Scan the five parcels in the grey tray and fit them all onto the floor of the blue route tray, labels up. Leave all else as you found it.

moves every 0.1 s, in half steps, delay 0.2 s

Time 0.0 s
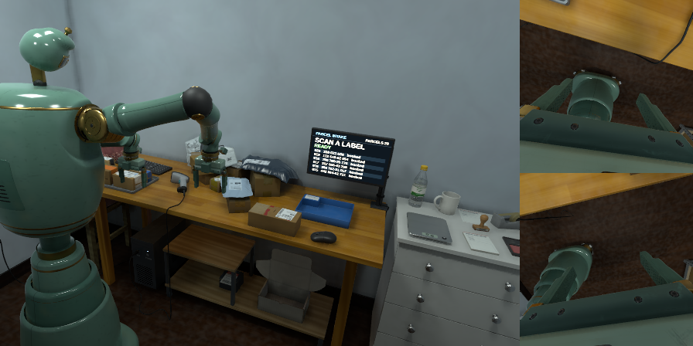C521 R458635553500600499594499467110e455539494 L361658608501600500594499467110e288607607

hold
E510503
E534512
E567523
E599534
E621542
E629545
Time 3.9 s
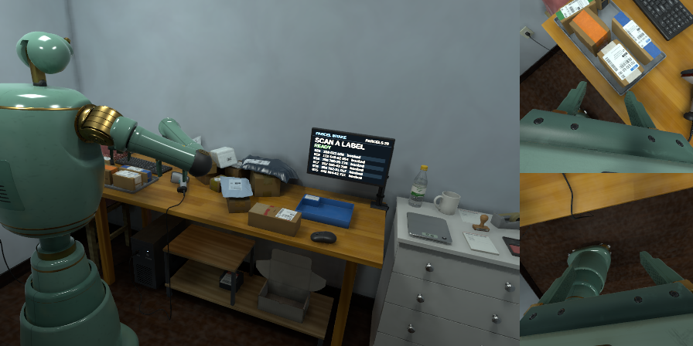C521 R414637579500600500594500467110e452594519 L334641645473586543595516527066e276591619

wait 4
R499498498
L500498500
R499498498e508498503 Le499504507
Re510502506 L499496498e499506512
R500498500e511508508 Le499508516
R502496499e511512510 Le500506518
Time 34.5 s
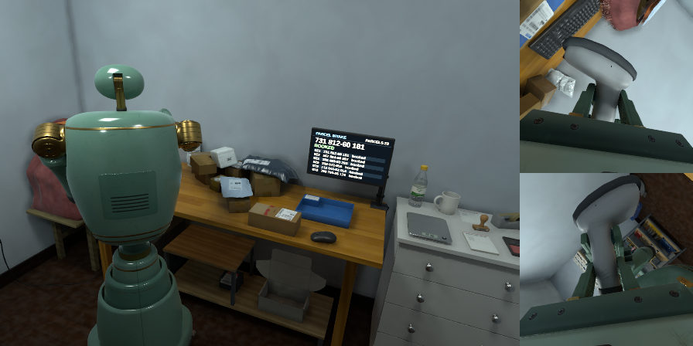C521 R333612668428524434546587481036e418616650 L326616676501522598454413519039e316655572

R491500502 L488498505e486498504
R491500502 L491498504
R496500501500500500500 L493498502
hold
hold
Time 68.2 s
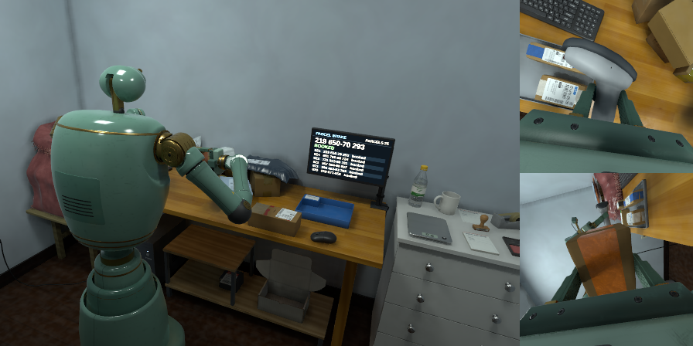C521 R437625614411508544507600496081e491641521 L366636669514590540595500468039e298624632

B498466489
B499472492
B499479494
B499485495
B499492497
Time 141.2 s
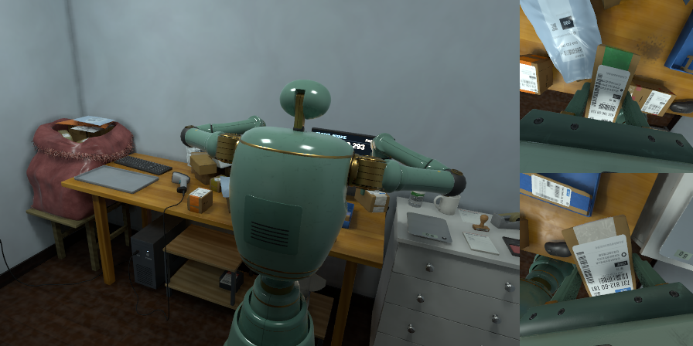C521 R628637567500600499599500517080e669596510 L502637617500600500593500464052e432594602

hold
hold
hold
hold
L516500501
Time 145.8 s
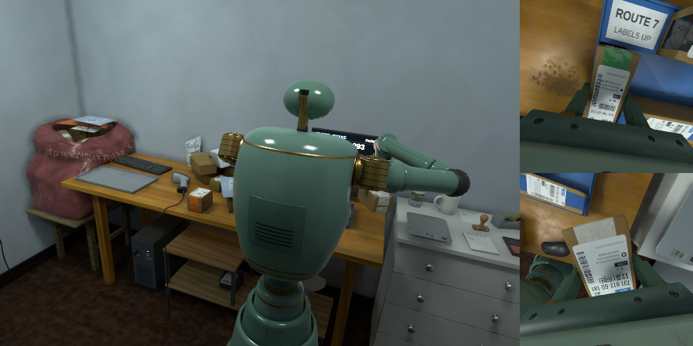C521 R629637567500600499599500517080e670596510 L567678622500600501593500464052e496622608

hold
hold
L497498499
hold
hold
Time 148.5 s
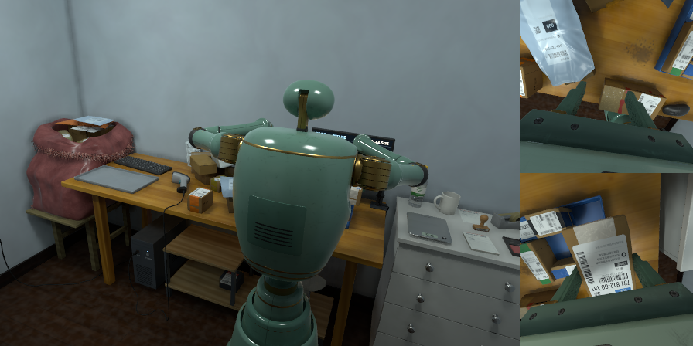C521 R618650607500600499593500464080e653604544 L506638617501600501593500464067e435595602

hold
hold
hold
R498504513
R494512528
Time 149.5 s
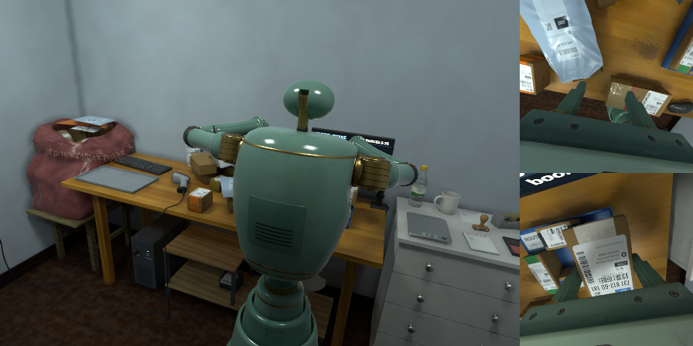C521 R616655617500600499593500464080e645606551 L503637616500600501593500464067e433595601

R497536506
R497534499502500499500
R496526497
R495526494
R494530489
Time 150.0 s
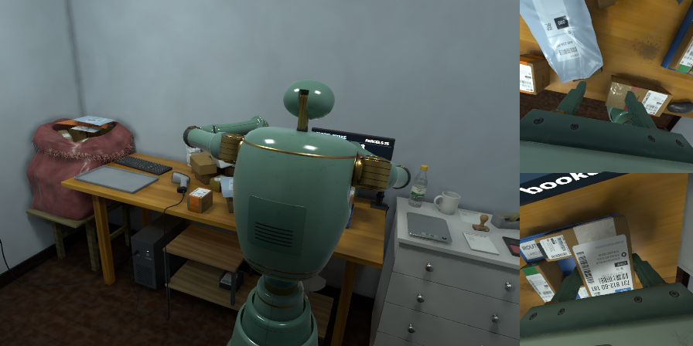C521 R615663620500600500593500464080e642610553 L503637616500600501593500464067e433595601

R496536493
R502536499
R503538501
R505534502
R503526501
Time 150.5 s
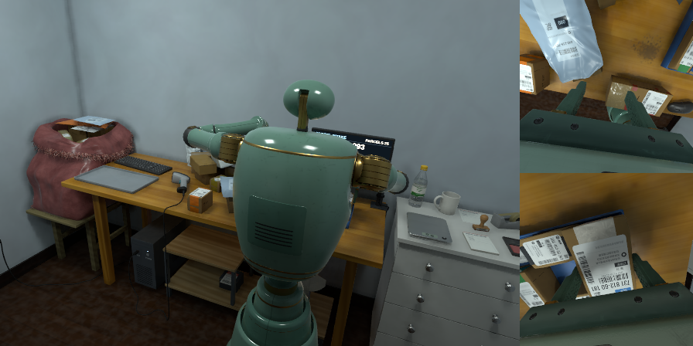C521 R614672619500600500593500464080e640615551 L503637616500600501593500464067e433595601

R503514501
R499506498
R499500498
hold
hold
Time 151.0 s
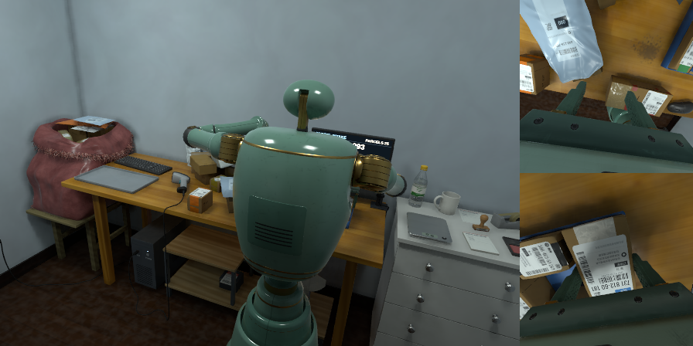C521 R615678619500600500593500464080e639618551 L503637616500600501593500464067e433595601

R499500498500500500515
hold
hold
R500498500
hold
hold
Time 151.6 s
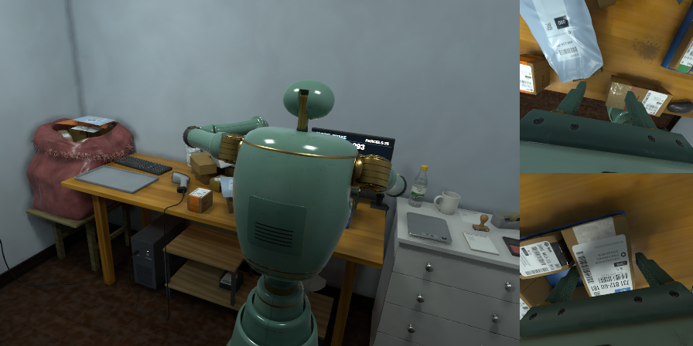C521 R615678619500600500593500464095e639618551 L503637616500600501593500464067e433595601

hold
R499484498 L498506505499504494514
R499464498 L494516514498510488534
R501434497 L478530527499514480500
R503414492 L459540535500516478500
R508414467 L432544533501510481500
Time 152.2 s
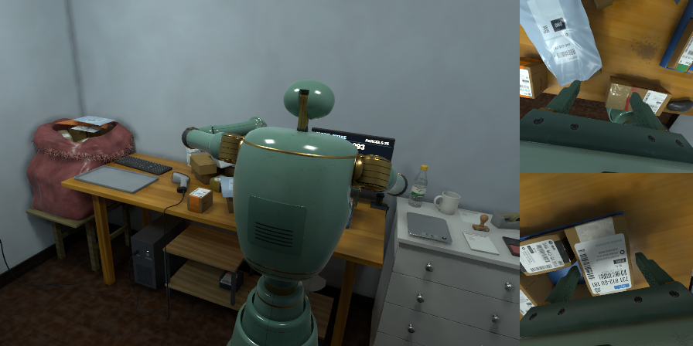C521 R615674619500600500593500464095e640617551 L503639618504600500592496461100e431596599

R513426439 L409542525503502489500
R522442416 L397534515
R525454406e561476435 L393526506502496504500
R525460401e557476428 L390522496501494506500
R524460399496500502500e552472426 L389522490501492506500
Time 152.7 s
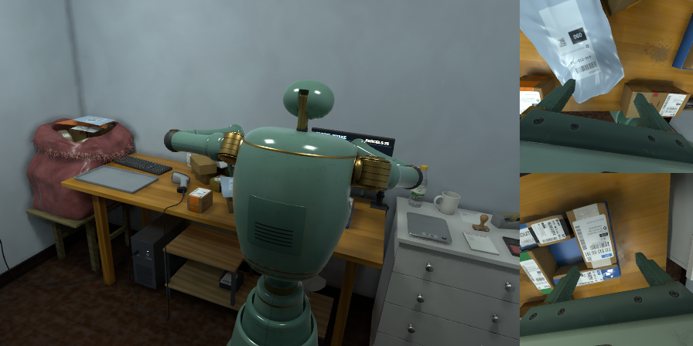C521 R618654608501600501593500464095e652606544 L484650625518598499588484454101e416594583

R524458399 L388522484501492511500
R525460401 L388522479499494516500
R524462404 L391520478498494517500
R523464409 L399518478498494514500
R518472430 L423512482499494512500
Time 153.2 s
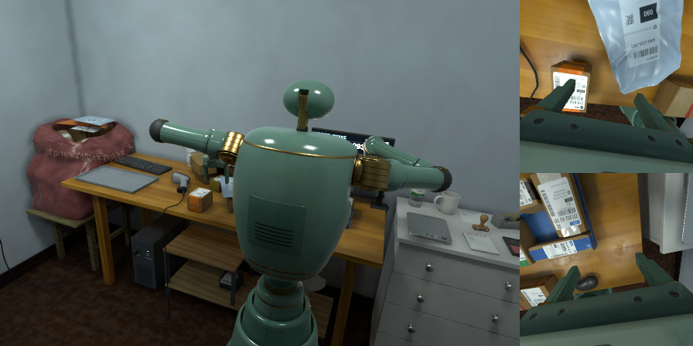C521 R625643583500600501593500464095e666599523 L455656622509600501591492460101e408580567

R511480456 L449508488500496509500
R505492479 L475504495
R503498492
hold
hold
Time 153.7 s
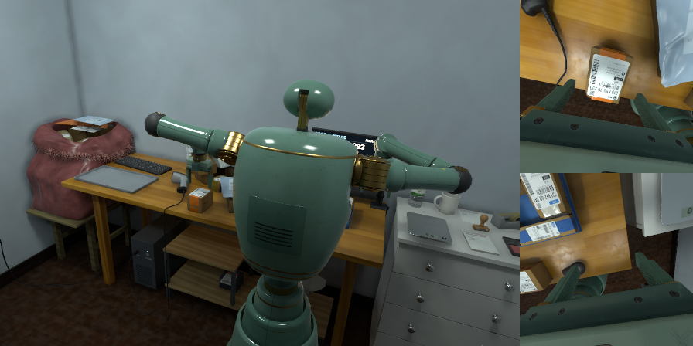C521 R629637568500600501593500464095e670593509 L437660619501600500593500463101e406573560

hold
hold
L502500499
R501498502
hold
L500500500
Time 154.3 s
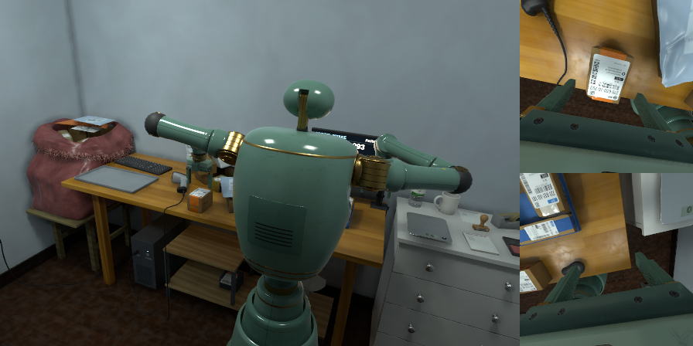C521 R629637567500600500593500464095e670593509 L437660619500600500593500463101e406573560

hold
hold
L501512502
L503526505498500501500
L503532505
L503530505
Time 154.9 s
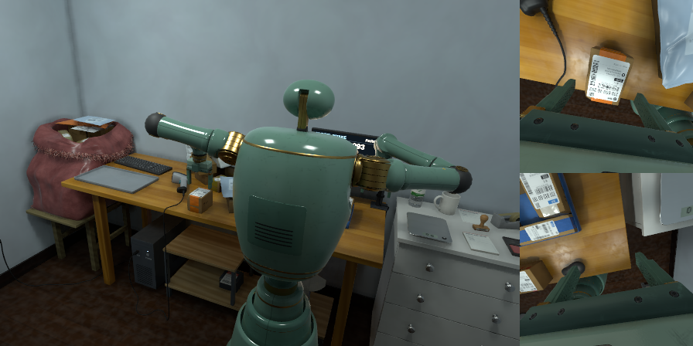C521 R629637568500600500593500464095e670593509 L437662619500600500593500463101e406574561

L502526504
L501524502
L499524498
L499522498
L499512498
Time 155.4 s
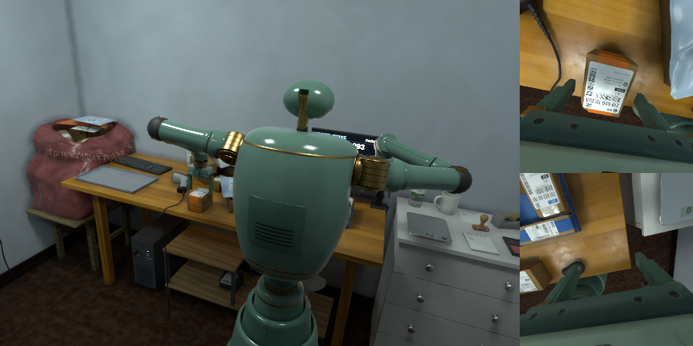C521 R629637568500600500593500464095e670593509 L438670620500600499593500463101e407578565

hold
L500500500
L500500500500500500464
hold
L500498500
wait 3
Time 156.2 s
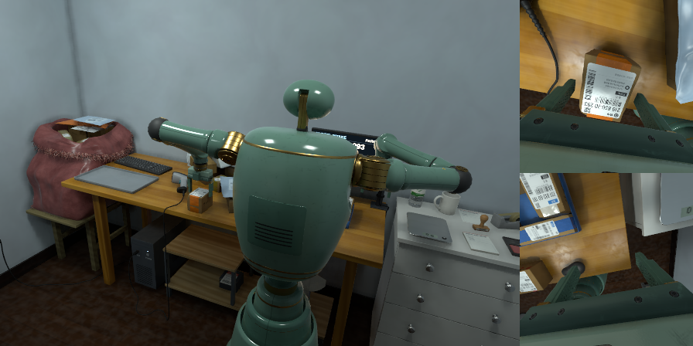C521 R629637568500600500593500464095e670593509 L438672620500600499593500463101e407579566

hold
hold
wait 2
L500482500
L500460500
L500426500
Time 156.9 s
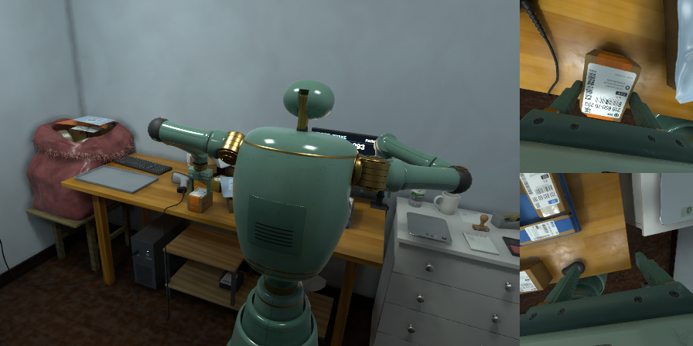C521 R629637568500600500593500464095e670593509 L438672620500600499593500463080e407579566

L502402499e494468467
L501388497e495468464
L506388499e496474471
L523394501502506499500
L545408504504514495500
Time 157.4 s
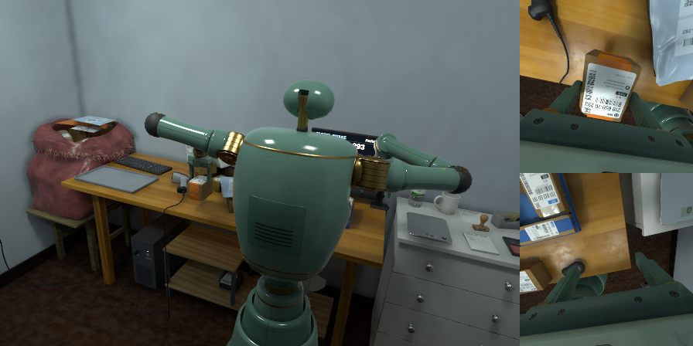C521 R629637568500600500593500464095e670593509 L438652620500600499593500463080e406572560

L575440506508528489500
L602472510514540484500
L616492510516546483500
L620500510516546483500
L620504510514546484500
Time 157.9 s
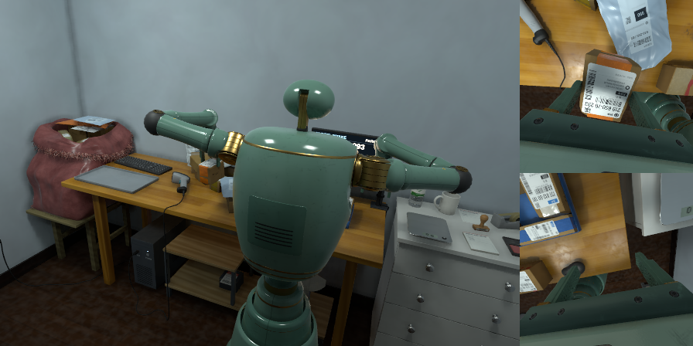C521 R629637568500600500593500464095e670593509 L453633621507600505584497446080e407572560

L622504509514546484500
L621504507516546483500
L621502507515544481500
L622502504515546481500
L622502504516546483500e556562568
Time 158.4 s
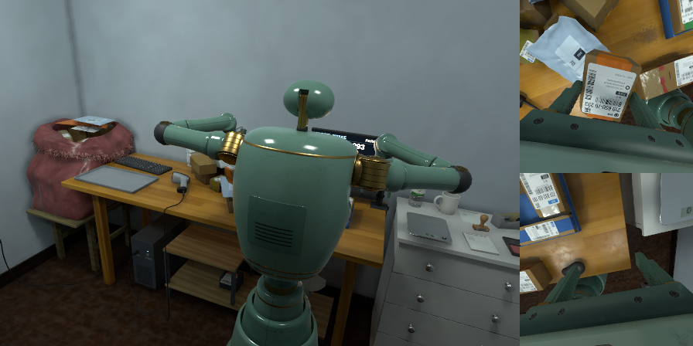C521 R629637568500600500593500464095e670593509 L484634624525596512554497416080e411586576

L622504504516546483500
L620504501516544483500
L621506498516544483500
L620506496516546483500
L620508496515544485500
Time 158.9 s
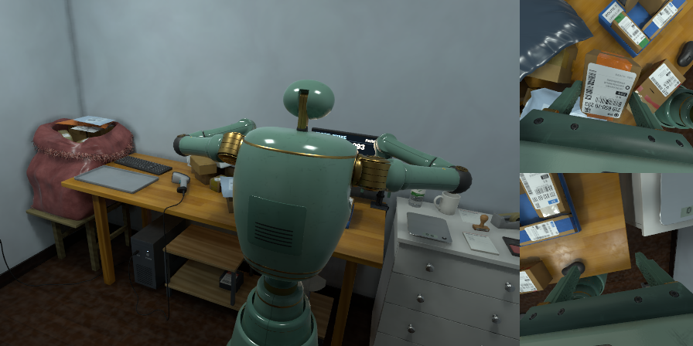C521 R629637568500600500593500464095e670593509 L516635625544589510515504401080e426603593

L616510494513540491500
L612514494508528511500
L607516494505514531500
L606516492503508541500
L604516488504508543500
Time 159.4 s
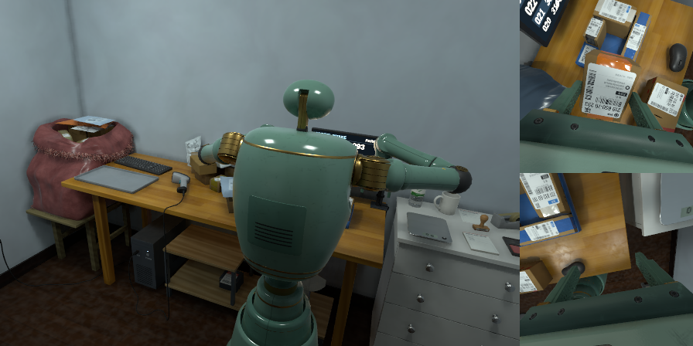C521 R629637568500600500593500464095e670593509 L547638625551586502480515403080e452615607

L603514489504508543500
L601516490506506542500
L600516489506506542500
L593514488505506540500
L571508490505504531500
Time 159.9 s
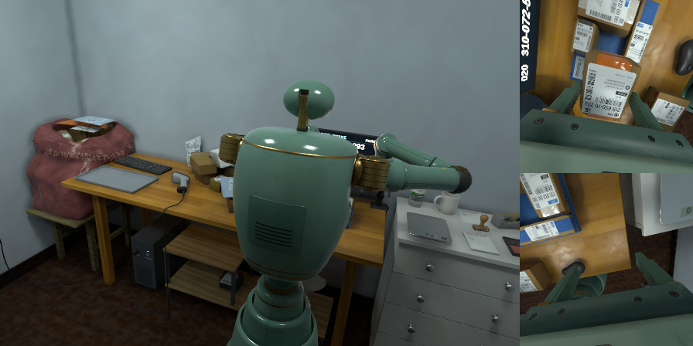C521 R629637568500600500593500464095e670593509 L574643623514599502468506405080e496603615

L545506492506504520500
L521502496
L506500499501500502500
L500498500
hold
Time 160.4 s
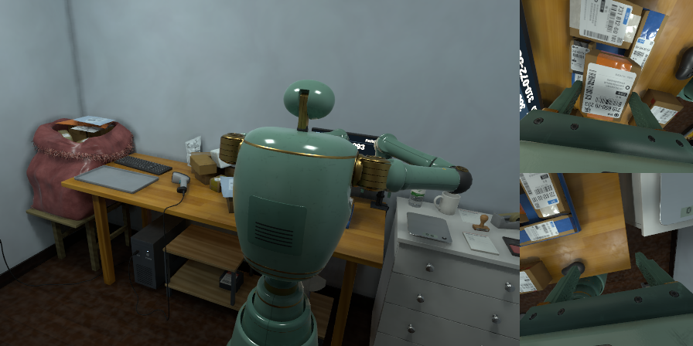C521 R629637568500600500593500464095e670593509 L590646620489599505463500407080e525596604

hold
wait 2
L497496499
hold
hold
L499498498
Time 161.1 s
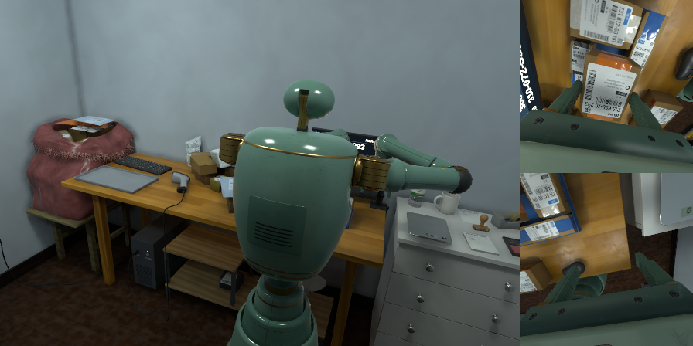C521 R629637568500600500593500464095e670593509 L590646620489599504464500407080e525596604

hold
L501502497501500502500
L503506496499502503500
L504516495
L503528496
L502534499
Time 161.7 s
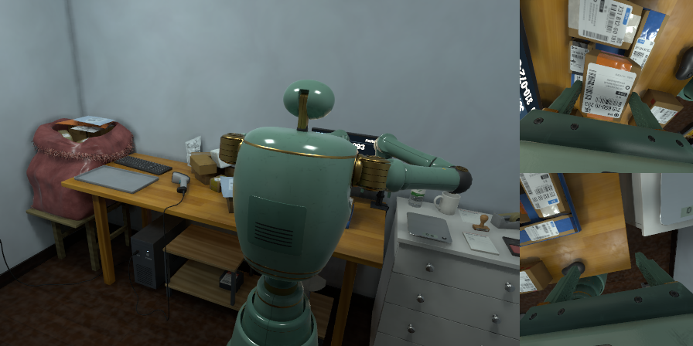C521 R629637568500600500593500464095e670593509 L591647620488599504463499407080e526596603

L506526499
L505520497
L504518498499500498500
L494524501498500492500
L487534505493500483500
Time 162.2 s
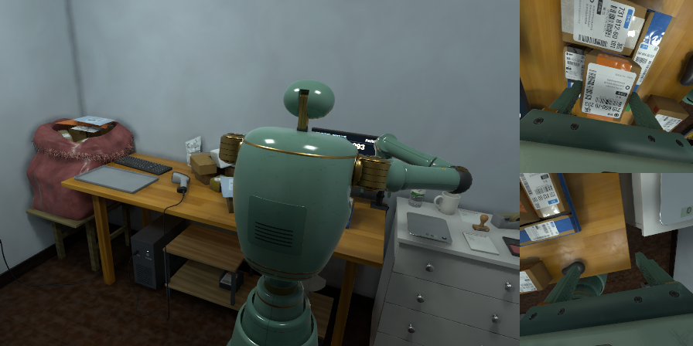C521 R629637568500600500593500464095e670593509 L592655620488599504463499407080e528600601

L484540504493500481500
L489538501494500489500
L496534500
L497532499
R499500498 L497528499
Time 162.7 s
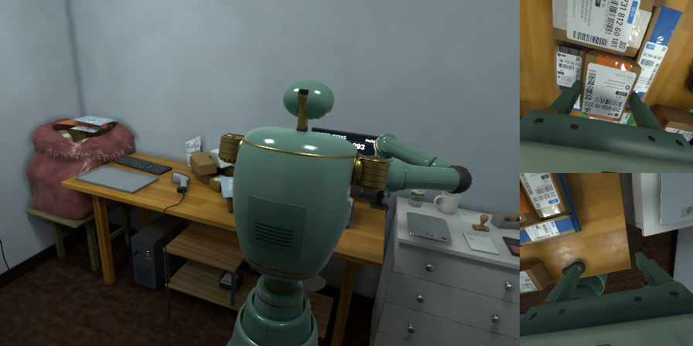C521 R629637568500600500593500464095e670593509 L590665621499600500463499407080e520608604

L498518501
L499510498
hold
hold
hold
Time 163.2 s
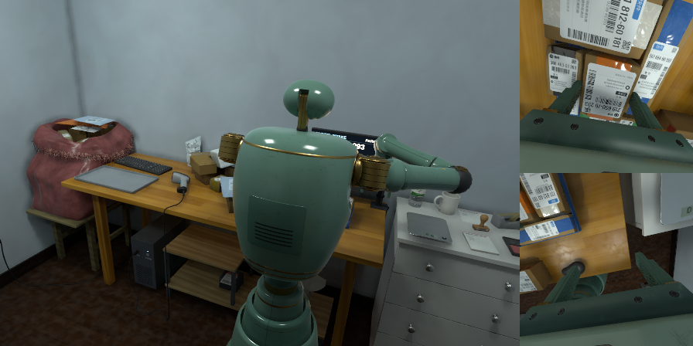C521 R629637567500600500593500464095e670593509 L590670621499600500463500407080e520611603

L500498500500500500500
hold
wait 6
L500500500500500500515
hold
L499500498
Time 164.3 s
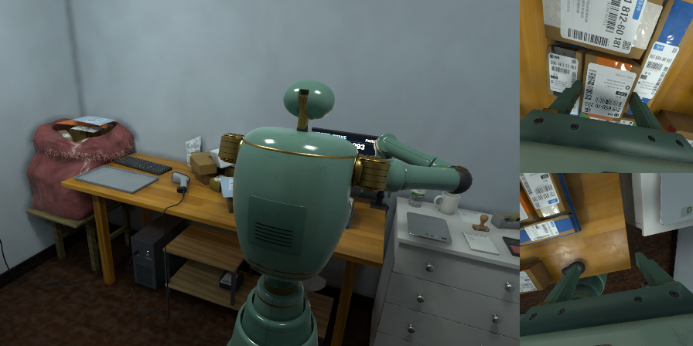C521 R629637568500600500593500464095e670593509 L590670621499600501463500407095e520611603

hold
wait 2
L499484498498500501500
L497466499
L487440500500498500500
L470424500500494500500
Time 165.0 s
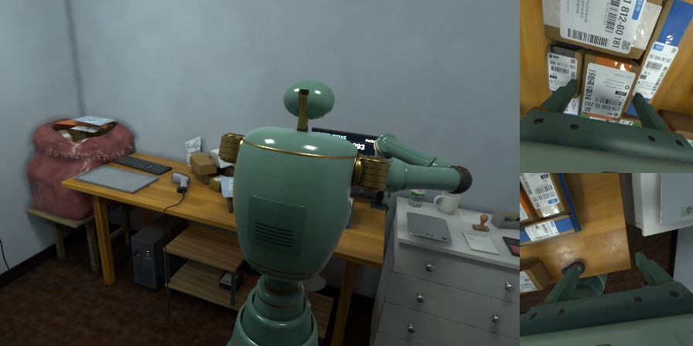C521 R629637568500600500593500464095e670593509 L590669621499600500463500407095e520611603

L438434498500484500500
L410456495498476501500
L393470495498472501500
L391474494498472501500
L391476494498472501500
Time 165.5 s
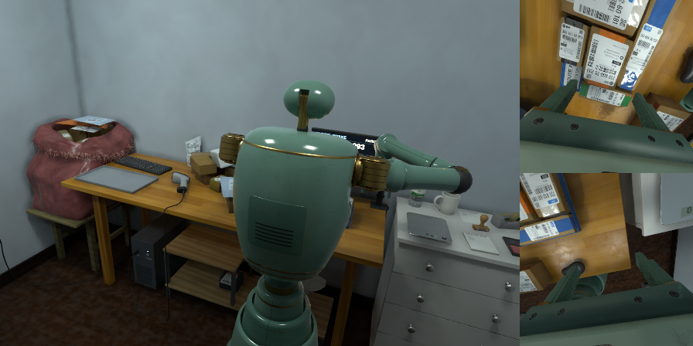C521 R629637568500600500593500464095e670593509 L578654620499600501473500404095e506604612

L391476494498472501500
L391476494496472502500
L391474494496472502500
L391474494498472501500
L391474494498472501500
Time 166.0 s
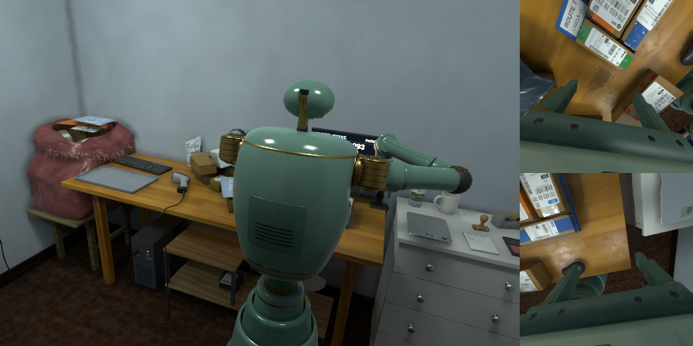C521 R629637568500600500593500464095e670593509 L546647619500600500501500400095e471596617

L391476494498472501500
L392476495499472503500
L393476495499472503500
L400476494498474501500
L423482495498480501500
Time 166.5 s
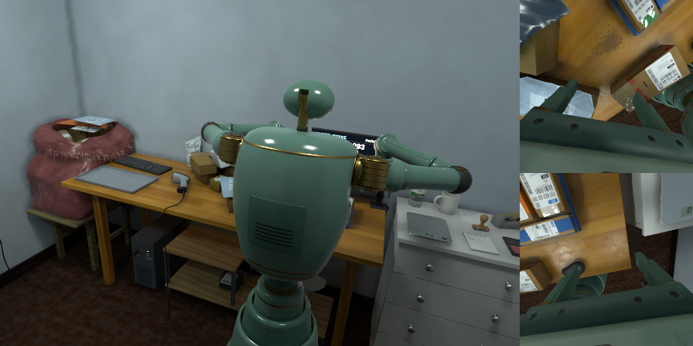C521 R629637568500600500593500464095e670593509 L520641618500600500524500403095e448591611

L449488497498488501500
L475494500499494503500
hold
hold
hold
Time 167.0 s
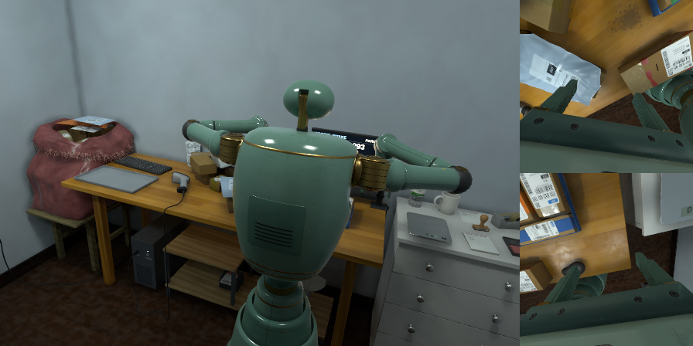C521 R629637568500600500593500464095e670593509 L503637617500600499538499408095e432587601

hold
hold
hold
hold
hold
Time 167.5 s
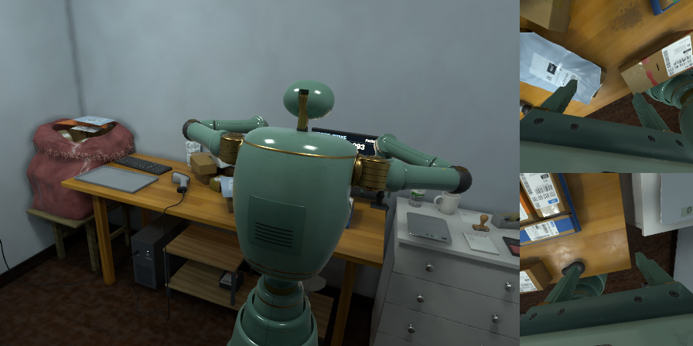C521 R629637568500600500593500464095e670593509 L503637617499600499538499408095e433587601

hold
hold
hold
hold
hold
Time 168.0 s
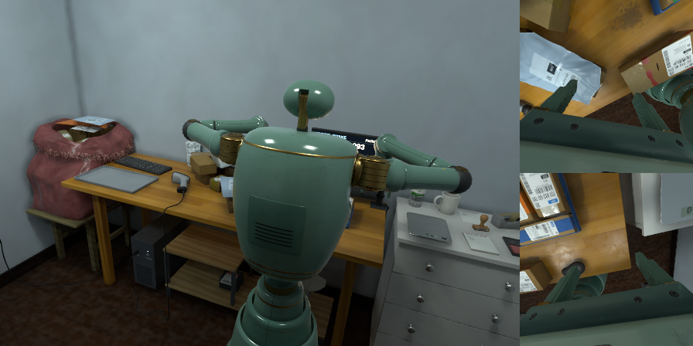C521 R629637568500600500593500464095e670593509 L503637617499600499538500408095e433587601

done
